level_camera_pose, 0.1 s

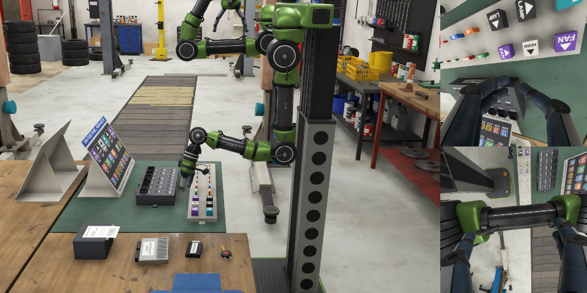R 50 147 2041, 0 100 0, -100 0 -2, 126, tips 0 -75 146, 12 74 147, -12 74 147. L -134 757 1628, -15 92 35, -30 30 -91, 15, tips 0 17 145, 12 -15 147, -12 -15 147. Base. Camera 1647, 1 33 94, 100 -2 0
R512537760500600500400500498126t500500500i500500500m500500500 L466689657485592535470530409015t500500500i500500500m500500500 B500500500

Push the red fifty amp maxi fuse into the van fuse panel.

L468690664492594533452525416015
